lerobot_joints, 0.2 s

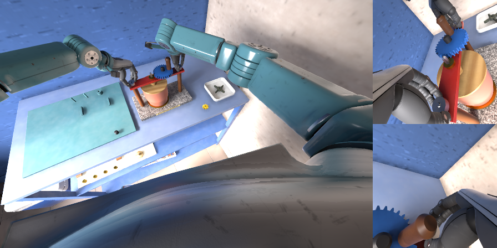R joints 76 8 -75 53 33 -83 82, 649 -129 198, 0 1 -100, 81 -59 0, 23, tips 8 28 123, 26 63 125, 6 68 125. L joints 89 27 -101 73 79 -42 16, 602 106 198, -1 3 -100, -80 59 3, 23, tips 18 -27 124, 23 -67 125, 6 -62 125. Torso joints 408. Base. Camera 101 -16 625, 46 -13 -88, -27 -96 0
{"right_j1.pos": 76.4, "right_j2.pos": 7.7, "right_j3.pos": -75.1, "right_j4.pos": 53.1, "right_j5.pos": 32.8, "right_j6.pos": -82.8, "right_j7.pos": 82.2, "right_grip.pos": 24, "right_thumb_x.pos": 8.4, "right_thumb_y.pos": 27.7, "right_thumb_z.pos": 123.2, "right_index_x.pos": 25.7, "right_index_y.pos": 62.9, "right_index_z.pos": 124.7, "right_middle_x.pos": 6.5, "right_middle_y.pos": 68.1, "right_middle_z.pos": 125.3, "left_j1.pos": 89.3, "left_j2.pos": 26.7, "left_j3.pos": -101.1, "left_j4.pos": 73.4, "left_j5.pos": 79.5, "left_j6.pos": -42.2, "left_j7.pos": 15.8, "left_grip.pos": 24, "left_thumb_x.pos": 18.4, "left_thumb_y.pos": -26.5, "left_thumb_z.pos": 124.0, "left_index_x.pos": 23.2, "left_index_y.pos": -66.8, "left_index_z.pos": 125.2, "left_middle_x.pos": 5.8, "left_middle_y.pos": -62.4, "left_middle_z.pos": 124.9, "t1.pos": 407.5, "forward.pos": 0.0, "left.pos": 0.0, "turn_left.pos": 0.0}

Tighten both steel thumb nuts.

{"right_j1.pos": 76.2, "right_j2.pos": 9.6, "right_j3.pos": -75.1, "right_j4.pos": 55.4, "right_j5.pos": 33.7, "right_j6.pos": -81.4, "right_j7.pos": 78.9, "right_grip.pos": 26, "right_thumb_x.pos": 8.5, "right_thumb_y.pos": 26.7, "right_thumb_z.pos": 123.3, "right_index_x.pos": 24.6, "right_index_y.pos": 64.2, "right_index_z.pos": 124.8, "right_middle_x.pos": 6.8, "right_middle_y.pos": 70.2, "right_middle_z.pos": 125.4, "left_j1.pos": 89.4, "left_j2.pos": 26.5, "left_j3.pos": -101.3, "left_j4.pos": 75.7, "left_j5.pos": 72.4, "left_j6.pos": -44.5, "left_j7.pos": 27.6, "left_grip.pos": 28, "left_thumb_x.pos": 18.3, "left_thumb_y.pos": -24.6, "left_thumb_z.pos": 124.0, "left_index_x.pos": 23.2, "left_index_y.pos": -69.3, "left_index_z.pos": 125.2, "left_middle_x.pos": 5.8, "left_middle_y.pos": -64.8, "left_middle_z.pos": 124.9, "t1.pos": 407.5, "forward.pos": 0.0, "left.pos": -0.1, "turn_left.pos": 0.0}
